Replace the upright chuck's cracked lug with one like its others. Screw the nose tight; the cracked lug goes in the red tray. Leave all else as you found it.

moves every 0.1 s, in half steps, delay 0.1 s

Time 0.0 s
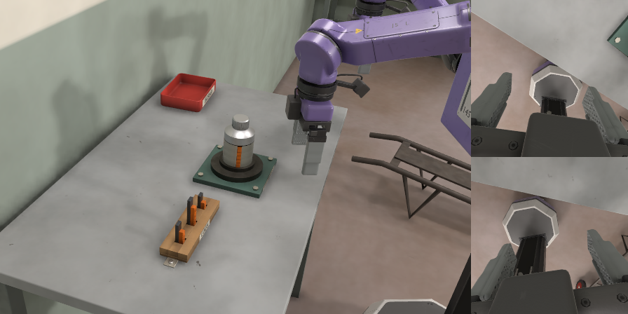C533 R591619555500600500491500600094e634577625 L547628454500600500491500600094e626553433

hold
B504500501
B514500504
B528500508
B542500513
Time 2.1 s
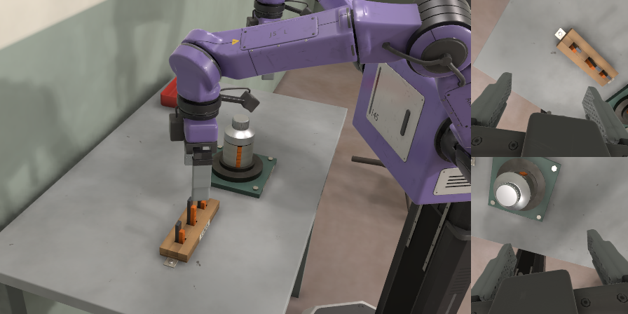C533 R528619536500600500479500598094e565578611 L497628430500600500482500598094e578553419

R465520586500478500500 L519498566500592500500
R456526606500474500500 L521498581500612500496
R450530618500470500500 L521500589500624500500
R446532620500470500500 L522502590500630500497e489514486
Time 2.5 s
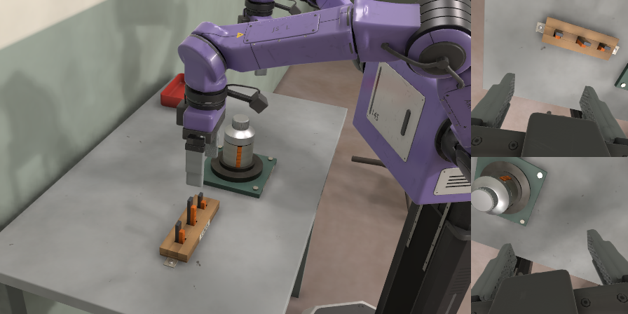C533 R523622549500600500468500595094e568586616 L500628441500600500531500595086e578553418

R447532622502468499500 L524500589500632500500e484518486
R449532621502470499500 L525500591500634500497e479522490
R449530621503470501500 L523500592502634499500e475524495
R450530615501472502500 L524500594502634499497e472526501
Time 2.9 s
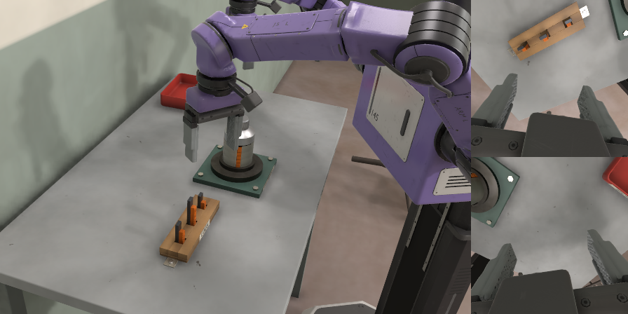C533 R514627568500600499451501587094e573598621 L504628456500600500588500548080e576555416

R458526601501474502500 L523500592502632499500e470528505
R468520580503480501500 L523500592500632500497e469532511
R479512549 L525500591501632502500
R489504524503494501500 L525500591503634501500
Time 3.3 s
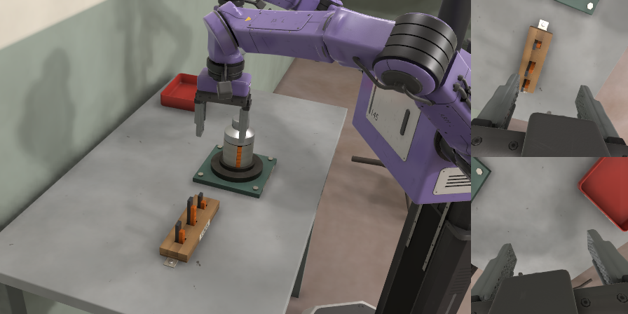C533 R507631585500600500439500579094e577605623 L508628473500600500594500465074e570561417

L525500591502634499500
L523500592500634500495
R500500500500500500500 L523502592500632500500e462546536
L523502592501632502497e462548541
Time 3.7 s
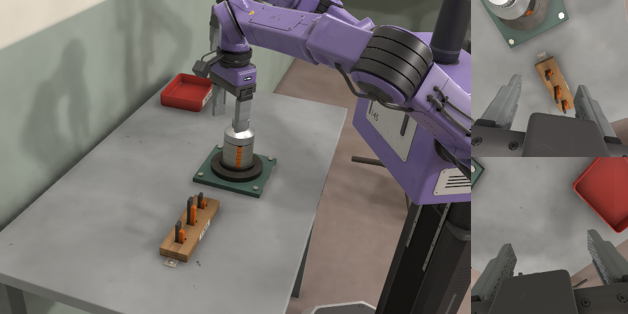C533 R507631586500600500438500579094e577605623 L512628488500600500543499410069e564567423

L523502592503632501500e464550544
L524500589503632501497e468548554
L524500589500630500500e472548561
L523500585500624500500e478546559
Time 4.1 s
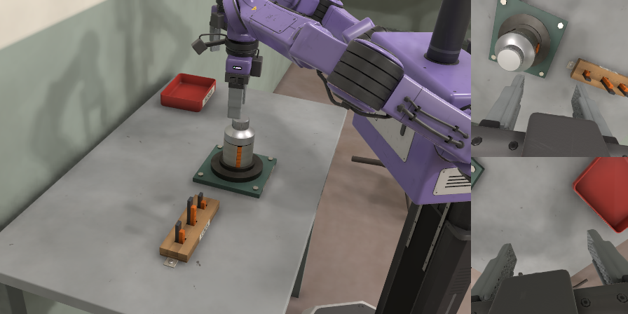C533 R507632586500600500438500579094e577605623 L515628501500600500478500402063e559573429

L519500574501606502500e482540557
L515500557503584501500
L510500534501552502500
L505500516
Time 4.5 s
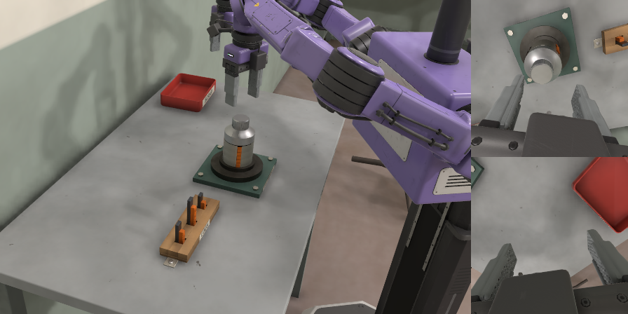C533 R507632586500600500438500579094e577605623 L518628513500600500427500431063e556580438

L502500503500508500500
hold
hold
L500500500
L500508500500510500497
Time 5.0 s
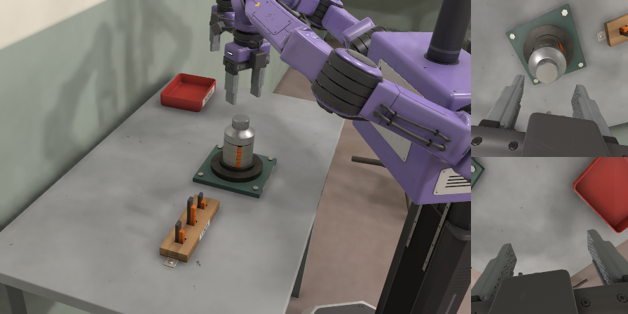C533 R507632586500600500438500579094e577605623 L518628514500600500423500437063e556581440

L499520503500532500500
L499536506500558500495
L500548507500578500500e483556499
L500554507500586500500e483562499
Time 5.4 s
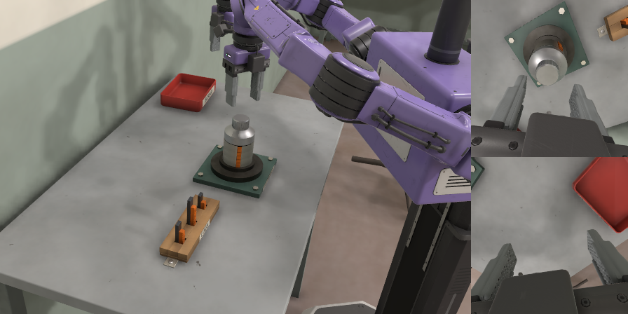C533 R507632586500600500438500579094e577605623 L518632515500600500412500453057e554586440

L500550507501582502500e484562501
L499544506501566502500e488552500
L500540504501548502500
L501538502500534500496
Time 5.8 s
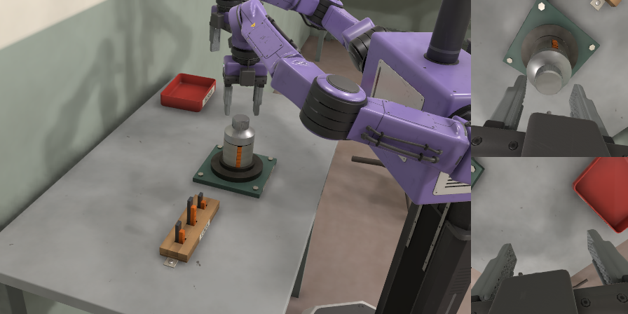C533 R507632586500600500438500579094e577605623 L518640516500600500400500495057e552595440

L500538500500526500500
L499532498500520500500
hold
L500508500500506500460
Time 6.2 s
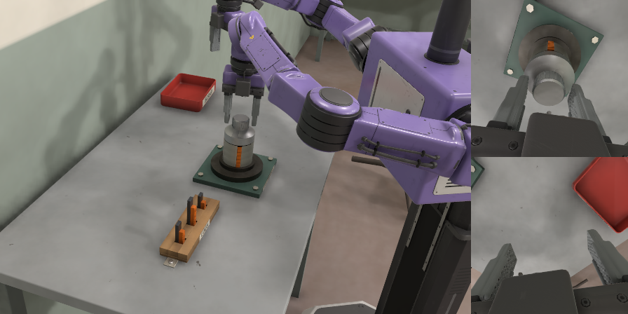C533 R507632586500600500438500579094e577605623 L518645516500600500400500510053e551599440

L502502499500500500460
L500500500500500500490
L500500500500500500490
L500500500500500500490
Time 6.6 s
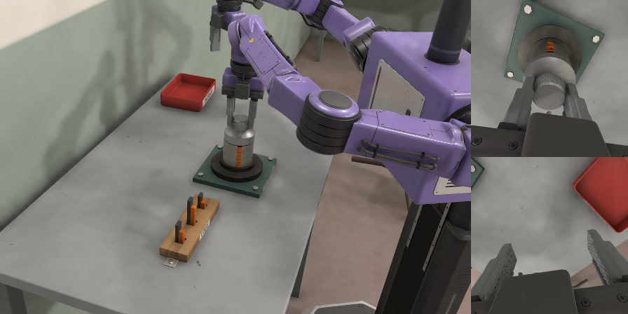C533 R507632586500600500438500579094e577605623 L518646516500600500401500512039e551600439

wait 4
L500500500500472500500
L500500500500440500500e501484502
L500500500500402500500
L500500500500376500500
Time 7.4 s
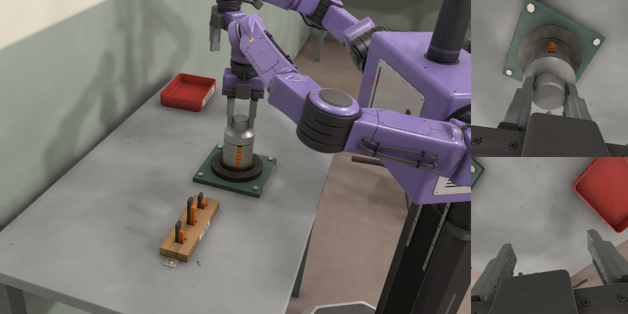C533 R507632586500600500438500579094e577605623 L518646516500600500400500494039e551597439

L500500500500360500500e509450504
L500500500500356500500
L500500500500354500500
L500500500500354500500e515450509
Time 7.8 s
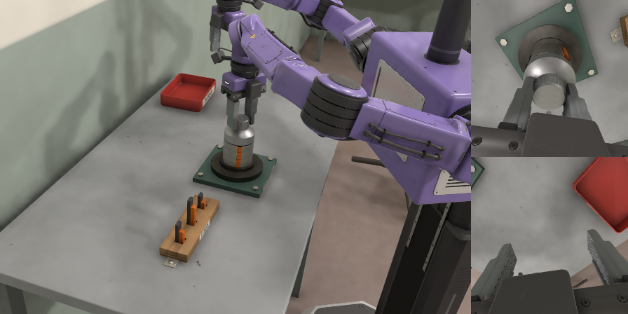C533 R507632586500600500438500579094e577605623 L518646516500600500426500433039e553591440

L500500500500354500500
L500500500499354498500
L500500500499354498500e521454515
L500500500500354500500
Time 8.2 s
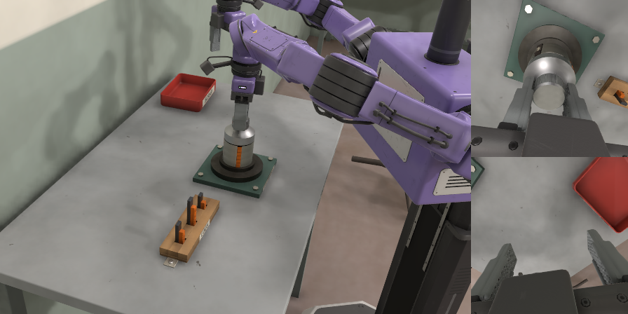C533 R507632586500600500438500579094e577605623 L518646516500600500500500400039e556582441

L500500500500354500500
L500500500500354500500
L500500500500354500500e528458525
L501500502500354500500
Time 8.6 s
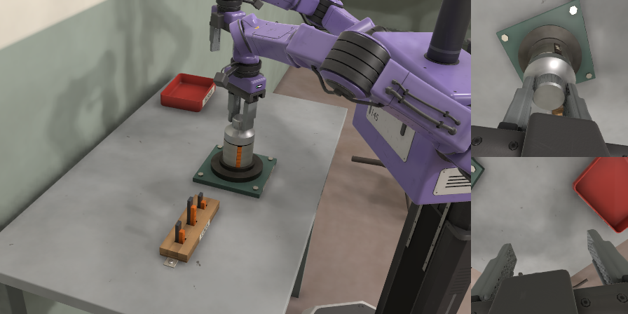C533 R507632586500600500438500579094e577605623 L518646516500600500574500433039e560574445

L501500502500354500500e522472524
L501500502500354500500e514484515
L501498502500354500500e505496504
L501498502500354500500e502498503
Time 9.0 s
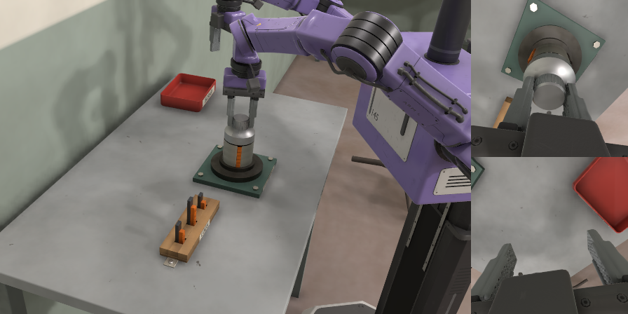C533 R507632586500600500438500579094e577605623 L518646516500600500600500510039e564569449

L501498502502354499500e501498502
L501498502502354499500e500500500
L501496502502354499500e500500500
L501496502502354499500e499500498
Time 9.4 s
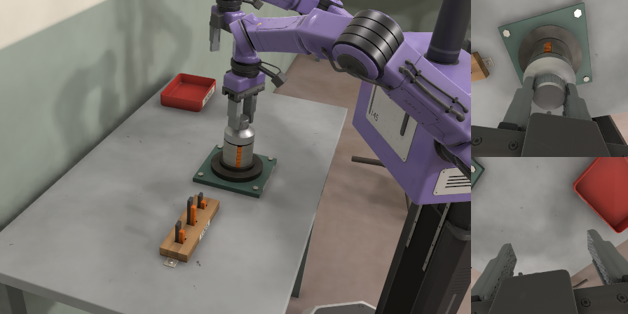C533 R507632586500600500438500579094e577605623 L518646516500600500551500586039e564569449

L501496502502354499500e498502497
L501496502502354499500e495502496
L500494500502354499500e498500497
L500494500502354499500e499500498
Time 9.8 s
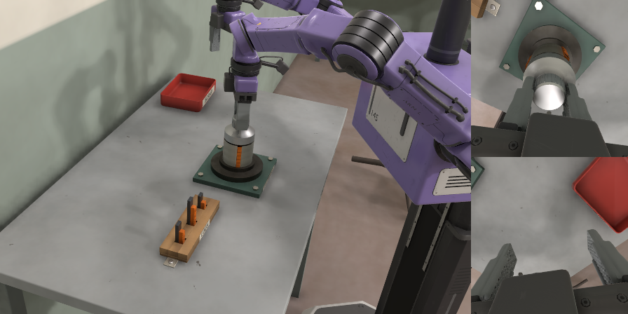C533 R506632586500600500438500579094e577605623 L518646516500600500481500598039e564569449

L500494500502354499500e498502497
L498494501502356499500e499500498
L500494500502366499500e501496502
L500494500500392500500e504494502
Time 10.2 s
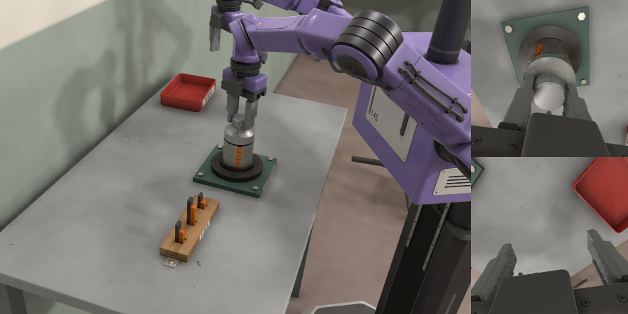C533 R507632586500600500438500579094e577605623 L518646516500600500410500543039e564569449

L500494500500432500500
hold
hold
hold
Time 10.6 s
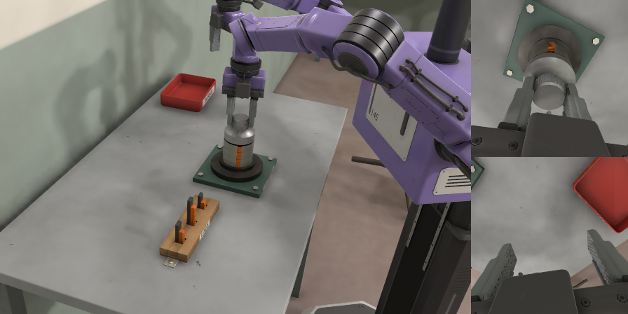C533 R507632586500600500438500579094e577605623 L518646516500600500400500507039e564568450

hold
L500494500500502500513
hold
L500498500
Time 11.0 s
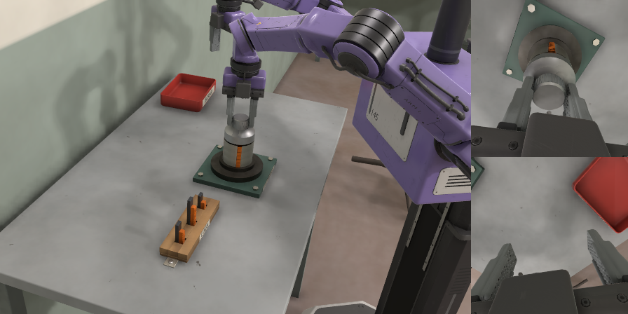C533 R507632586500600500438500579094e577605623 L518646516500600500400500505052e564568450

L500502500500500500500
L500502500500504500500
L500500500500528500500
L502500499500558500500
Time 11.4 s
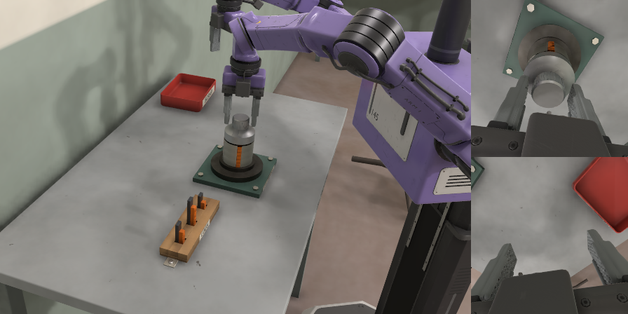C533 R507632586500600500438500579094e577605623 L518645516500600500400500507052e564568450

L502500499500594500500e478526476
L502502499500620500500
L499500498500636500500e469544470
L499500498500644500500
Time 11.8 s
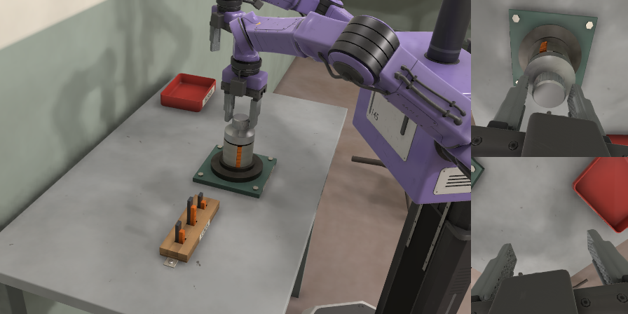C533 R507632586500600500438500579094e577605623 L518645516500600500412500548052e561571447

L500500500500646500500e472550475
L500500500500646500500
L500502500500646500500e475554480
L499500498500646500500
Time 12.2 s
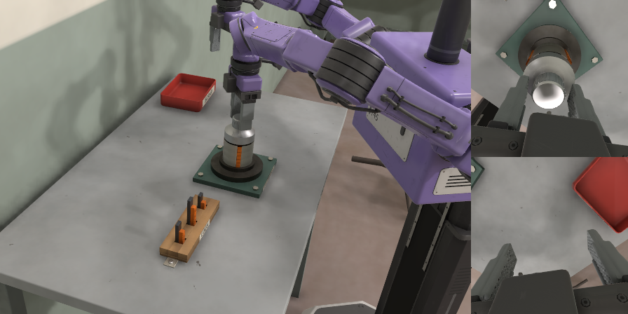C533 R507632586500600500438500579094e577605623 L518645516500600500486500599052e556581442

L500502500500646500500e480554484
L500500500500646500500
L500500500500646500500e485554491
L502500499500646500500
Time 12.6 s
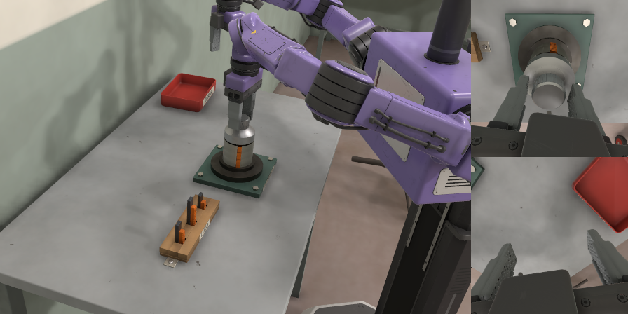C533 R507632586500600500438500579094e577605623 L518646516500600500556500583052e554587440

L502502499500644500500e488556496
L500502500500644500500
L500502500500646500500e492558503
L500500500501646502500
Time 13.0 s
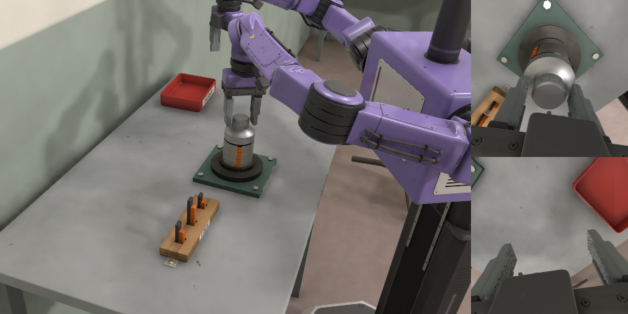C533 R507632586500600500438500579094e577605623 L518646516500600500599500514052e552596439

L502500499501646502500e494552506
L499500498501646502500e497554507
L500502500500646500500
L500502500500646500500e502554515
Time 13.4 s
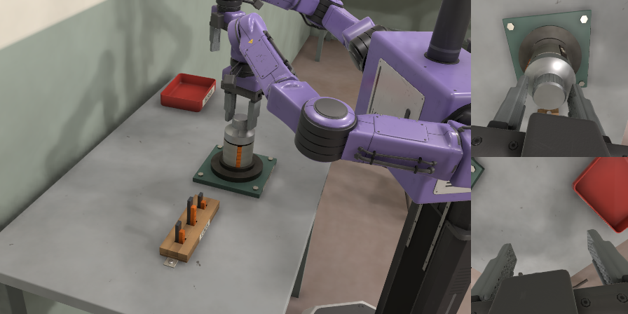C533 R507632586500600500438500579094e577605623 L518646516500600500570500428052e551607440

L500500500500646500500e503532508
L502500499501646502500
L499500498501646502500e500506500
L502500499501646502500
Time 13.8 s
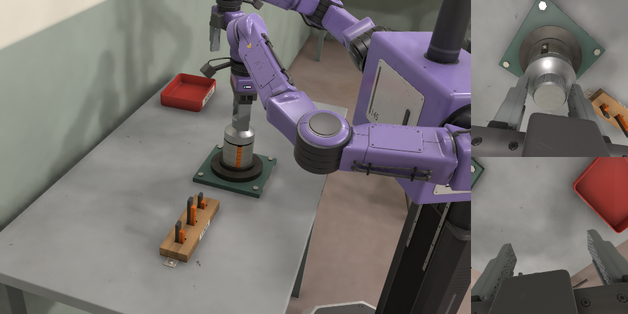C533 R507632586500600500438500579094e577605623 L518646516500600500494500400052e551612442

L500500500501646502500e500500500
L500500500500646500500e500496500
L500500500498646501500
L500500500500644500500e501504502
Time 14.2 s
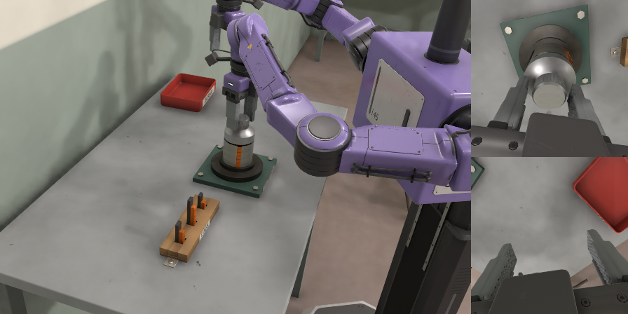C533 R507632586500600500438500579094e577605623 L518646516500600500422500437052e551612442

R500498500 L500500500500634500500
L499500498500618500500
L502502499500580500500
L502500499
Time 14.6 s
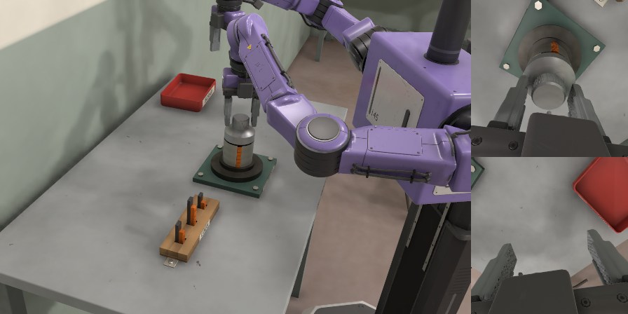C533 R507631586500600500438500579094e577605623 L518646516500600500400500500052e551614443

hold
L500500500500504500460
L500500500500500500460
L500500500500500500460
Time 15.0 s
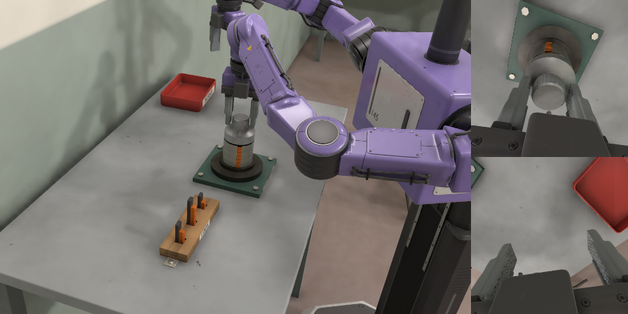C533 R507632586500600500438500579094e577605623 L518646516500600500402500518040e551615443

hold
L500500500500494500500
L500500500500472500500
L500500500500442500500e499486491
L500500500500406500500
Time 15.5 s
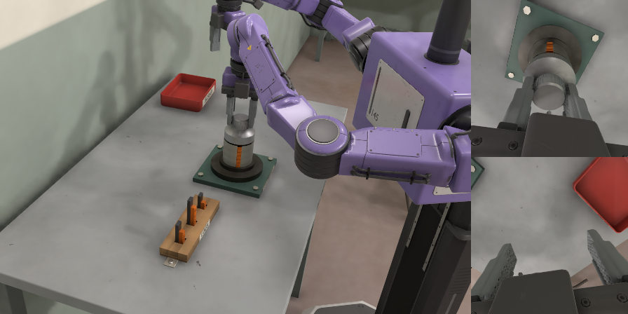C533 R507631586500600500438500579094e577605623 L518646516500600500401500511040e551614443

L500500500500378500500e498464485
L500500500500362500500
L500500500500356500500e498452489
L500500500500356500500
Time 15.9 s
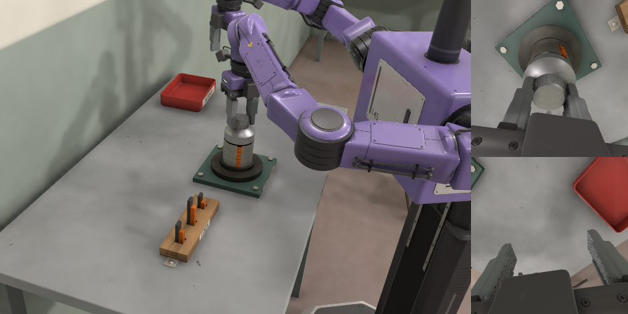C533 R507631586500600500438500579094e577604623 L518646516500600500416500446040e551609441

L500500500500354500500e501450494
L500500500500354500500
L500500500500354500500e507448496
L500500500500354500500e507450500
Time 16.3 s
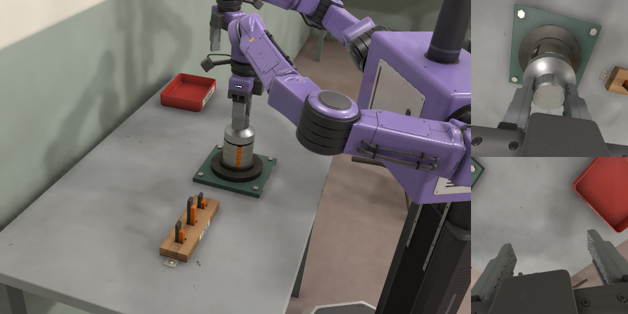C533 R507632586500600500438500579094e577605623 L518646516500600500493500400040e551598439

L500500500500354500500
L500500500500354500500e510450505
L500500500500354500500
L500500500500354500500e514452510
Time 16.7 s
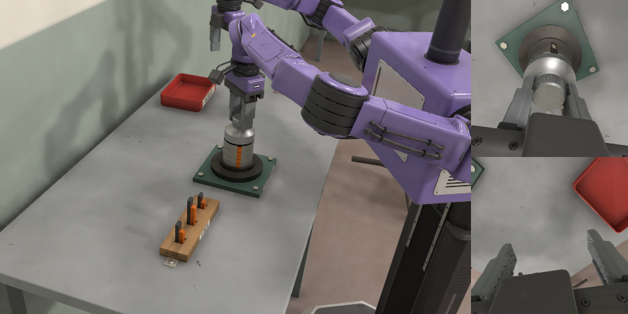C533 R507631586500600500438500579094e577605623 L518646516500600500562500421040e553591440

L500500500500354500500
L500498500500354500500e519452514
L500498500500354500500
L500498500500354500500
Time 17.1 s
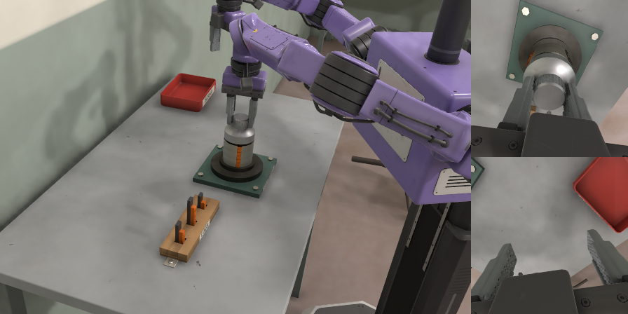C533 R507632586500600500438500579094e577605623 L518646516500600500600500503040e556581442

L500498500500354500500e524454523
L500496500500354500500
L500496500500354500500
L500496500502354499500e530458528
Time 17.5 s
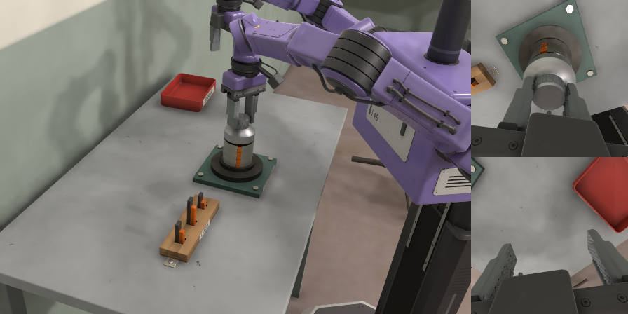C533 R507631586500600500438500579094e577605623 L518646516500600500565500576040e561573446

L500496500502354499500e524468523
L500494500502354499500e515480516
L500494500502354499500e507490507
L500494500502354499500e501498502
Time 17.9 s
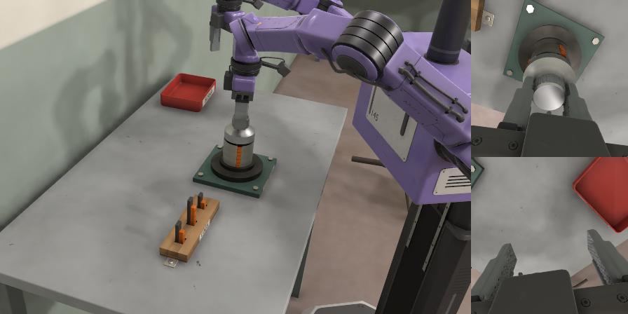C533 R507632586500600500438500579094e577605623 L518646516500600500487500599040e564569449

L500494500502354499500e499500498
L500494500502354499500e499500498
L500494500502356499500e498500497
L500494500502366499500e500498500
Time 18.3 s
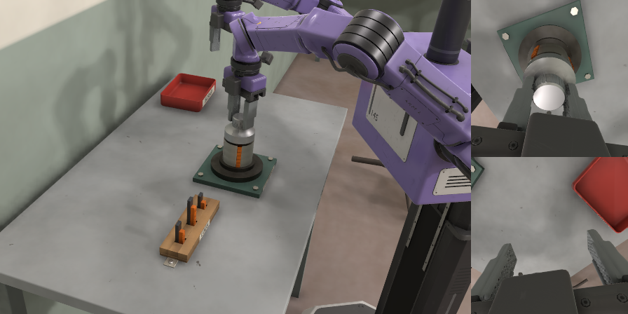C533 R507631586500600500438500579094e577605623 L518646516500600500418500557040e564569449

L500494500502382499500e500498500
L500494500500420500500
hold
hold
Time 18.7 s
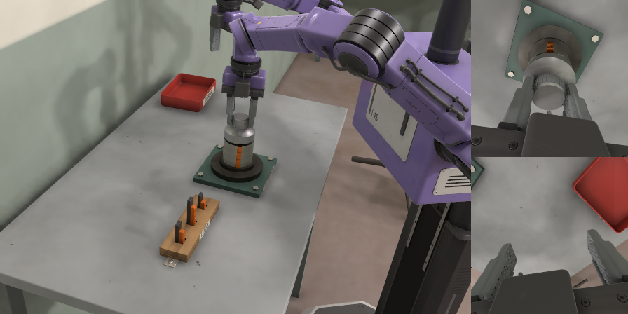C533 R507631586500600500438500579094e577605623 L518646516500600500400500508040e564568450

L500494500500496500500
hold
hold
hold
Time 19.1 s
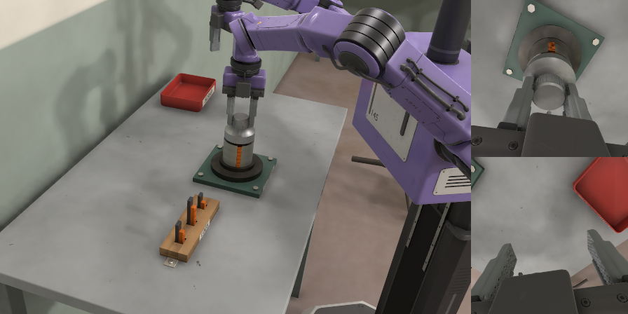C533 R507632586500600500438500579094e577605623 L518646516500600500400500505040e564568450

L500494500500502500513
hold
hold
hold
L502502499500514500500e492508491
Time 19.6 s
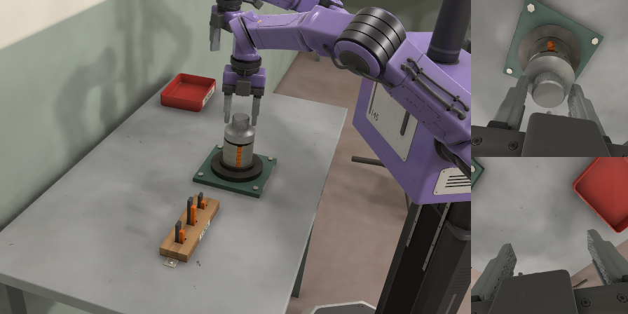C533 R507631586500600500438500579094e577605623 L518645516500600500400500506053e565568450

L500502500500542500500
L500500500500576500500
L500500500500610500500e475532476
L500500500500630500500
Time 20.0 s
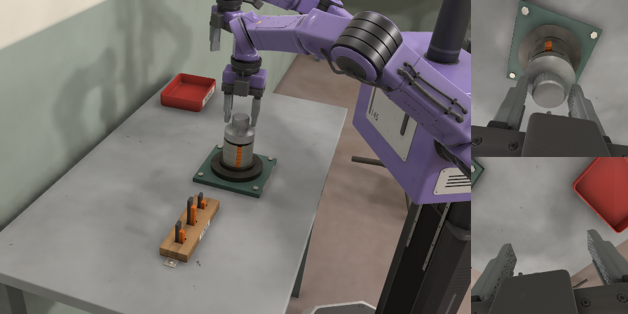C533 R507632586500600500438500579094e577605623 L518645516500600500405500532053e562571447

L502502499500642500500e469546470
L499500498500644500500
L499500498500646500500e473550477
L500500500500646500500
